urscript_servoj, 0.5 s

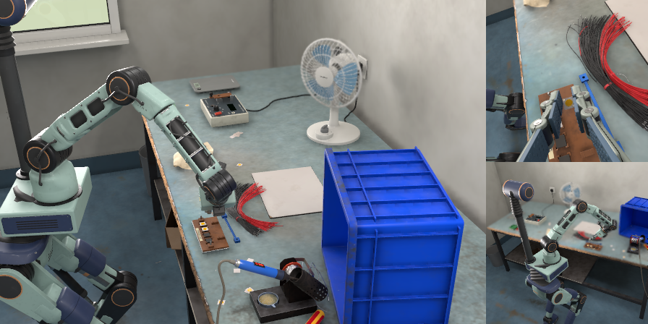R joints 19 47 -13 89 46 82 31, 500 -53 844, -8 72 -69, 99 12 1, 17. Torso joints 263. Base. Camera 529 -1643 1831, 3 88 -47, 100 -5 -3
servoj([0.3248, 0.8189, -0.2207, 1.5591, 0.7947, 1.4317, 0.5407])
rq_move(223)
set_torso([0.263])
set_base([0.000, 0.000, 0.0000])

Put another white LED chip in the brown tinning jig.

servoj([0.3831, 0.9060, -0.2598, 1.4678, 0.7156, 1.5142, 0.4281])
rq_move(227)
